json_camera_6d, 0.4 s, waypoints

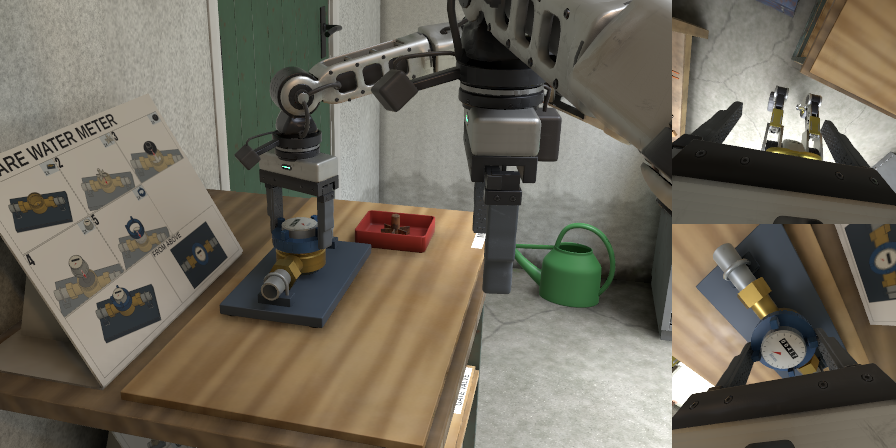R -52 12 1138, 2 93 37, -79 -22 58, 81. L 127 18 637, 1 93 37, 10 -37 92, 110. Base. Camera 526, -1 -93 -37
{"right": {"position": [-0.052, 0.012, 1.138], "rotation": [-0.617, 0.302, -0.727, -0.787, -0.217, 0.577], "gripper": 0.081}, "left": {"position": [0.127, 0.018, 0.637], "rotation": [-0.995, -0.026, 0.099, 0.101, -0.369, 0.924], "gripper": 0.110}, "base": [0.000, 0.000, 0.000]}

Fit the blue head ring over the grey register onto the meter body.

{"right": {"position": [-0.052, 0.012, 1.137], "rotation": [-0.810, 0.230, -0.540, -0.586, -0.291, 0.756], "gripper": 0.071}, "left": {"position": [0.127, 0.018, 0.637], "rotation": [-0.995, -0.026, 0.099, 0.101, -0.369, 0.924], "gripper": 0.110}, "base": [0.000, 0.000, 0.000]}
